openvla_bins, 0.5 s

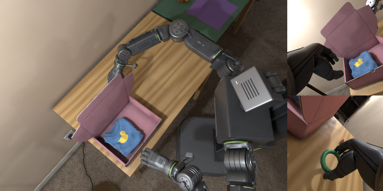R -145 -76 1186, 4 39 92, -63 72 -28, 62, tips 13 3 105, 18 78 106, 3 77 105, -11 73 103, -23 75 91. L 26 245 846, -33 17 93, 80 57 18, 27, tips 13 -20 105, 18 -59 105, 3 -59 105, -11 -60 102, -23 -60 92. Base. Camera 1116, -4 -40 -92

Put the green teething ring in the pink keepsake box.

157 100 128 128 135 143 148 128 128 128 128 128 128 128 128 128 128 128 128 128 128 128 128 128 128 128 128 128 84 128 128 128 128 128 128 128 128 128 128 128 128 128 128 128 128 128 128
